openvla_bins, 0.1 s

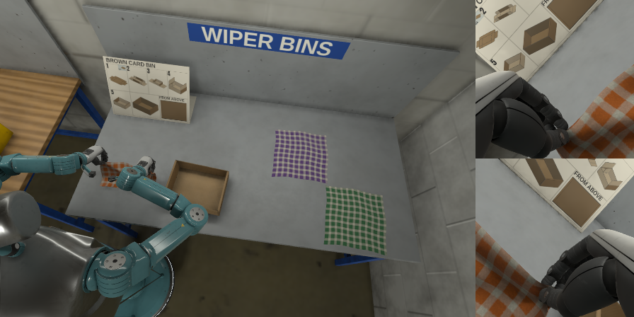R -400 59 1140, -4 41 91, 21 -89 41, 0, tips 17 42 123, 22 56 124, 4 53 123. L -613 13 1152, -4 41 91, -21 89 -41, 0, tips 15 -43 123, 20 -55 125, 4 -55 124. Base. Camera 1978, 5 -44 -90

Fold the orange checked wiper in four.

129 126 133 125 127 128 0 128 128 128 128 128 128 128 128 128 129 126 133 126 128 128 0 128 128 128 128 128 128 128 128 128 128 128 128
